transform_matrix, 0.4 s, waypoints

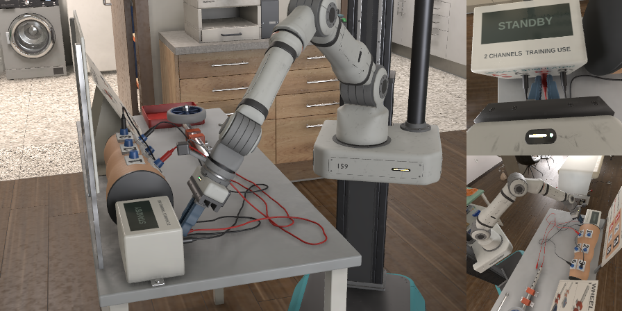R 732 -313 51, 28 -49 -83, -87 -49 -1, 11. Base. Camera 1863 97 624, -91 -24 -33, -25 97 -3
matrix: 0.405 -0.870 0.280 0.732 -0.722 -0.492 -0.486 -0.313 0.561 -0.005 -0.828 0.051; gripper: 0.011
base: 0.000 0.000 0.000

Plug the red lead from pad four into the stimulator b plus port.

matrix: 0.405 -0.870 0.280 0.731 -0.721 -0.493 -0.486 -0.312 0.561 -0.005 -0.828 0.051; gripper: 0.024
